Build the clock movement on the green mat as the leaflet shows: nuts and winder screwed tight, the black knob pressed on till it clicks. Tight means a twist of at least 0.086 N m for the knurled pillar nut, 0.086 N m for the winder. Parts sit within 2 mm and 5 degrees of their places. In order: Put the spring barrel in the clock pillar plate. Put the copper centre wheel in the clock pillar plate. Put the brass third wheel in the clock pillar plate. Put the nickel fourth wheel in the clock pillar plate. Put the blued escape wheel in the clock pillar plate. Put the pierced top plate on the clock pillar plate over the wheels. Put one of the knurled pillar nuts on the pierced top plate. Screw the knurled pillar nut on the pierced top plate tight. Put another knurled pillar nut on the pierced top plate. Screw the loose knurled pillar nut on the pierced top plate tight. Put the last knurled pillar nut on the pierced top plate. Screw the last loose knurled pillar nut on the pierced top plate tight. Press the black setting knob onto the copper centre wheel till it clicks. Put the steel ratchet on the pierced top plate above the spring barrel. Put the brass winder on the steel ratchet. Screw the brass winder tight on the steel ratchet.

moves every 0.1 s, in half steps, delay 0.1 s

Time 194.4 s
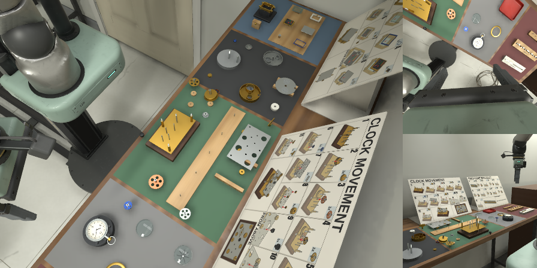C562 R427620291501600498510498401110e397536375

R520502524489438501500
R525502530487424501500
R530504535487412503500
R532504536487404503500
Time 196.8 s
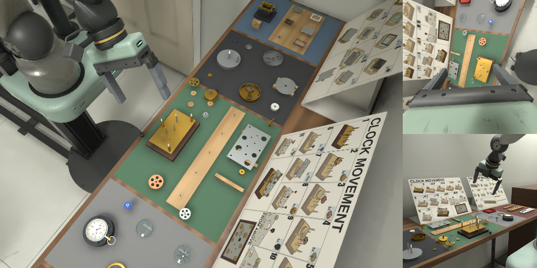C562 R469625339534585459410541511110e375536397

R530504533462424527500
R525504530465434523500
R520502524472446519500
R516502519479458515500
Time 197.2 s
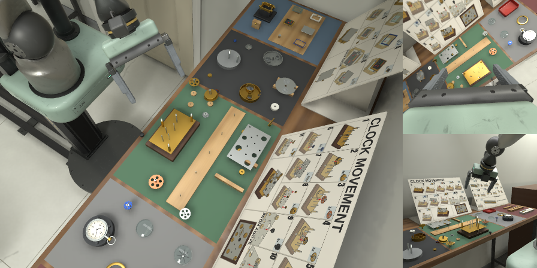C562 R476626347541580456416515448110e375535395

R511504511487472511500
R506504508492484506500
R503504503
R500504500498498499500
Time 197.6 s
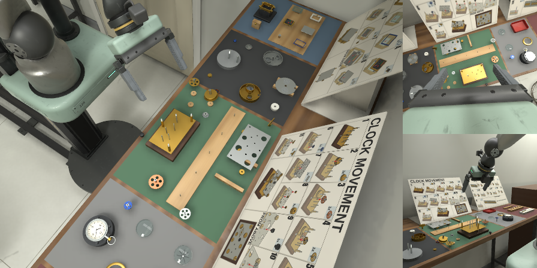C562 R478626350544579457430500429110e376535394

hold
R500500500
hold
hold
hold
